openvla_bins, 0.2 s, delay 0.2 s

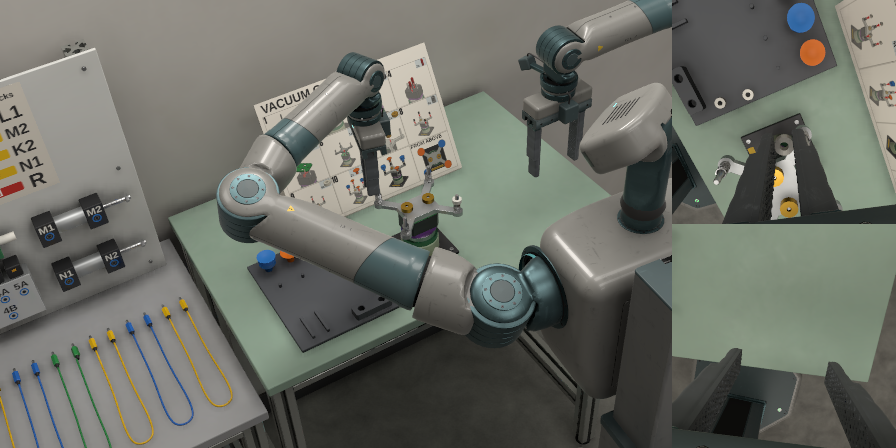R 437 -127 1829, 11 74 67, 89 -37 27, 84. L 71 -78 1819, 10 74 67, -22 -64 74, 18. Base. Camera 1355, -11 -74 -67

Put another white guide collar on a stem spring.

128 128 128 128 128 128 167 152 117 130 128 128 128 0 128 128 128
